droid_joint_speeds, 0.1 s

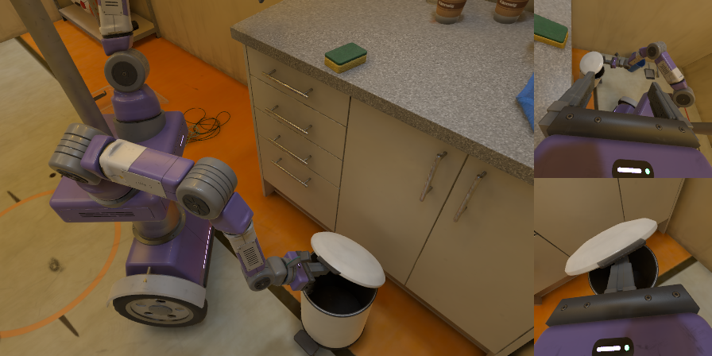R joints 17 76 -21 89 133 52 9, 581 -257 497, 79 30 -54, 36 -93 0, 0. L joints 12 -2 -4 94 39 85 107, 390 195 1078, 24 -82 -52, -84 -45 32, 94. Torso joints 20. Camera 508 -733 1439, -8 66 -75, 100 3 -8

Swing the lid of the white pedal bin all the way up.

[-0.33, -0.24, 0.12, 0.05, 0.20, -0.33, 0.03, 1.00, 0.00, 0.01, 0.00, -0.01, 0.00, 0.01, -0.01, 0.00, 0.000]
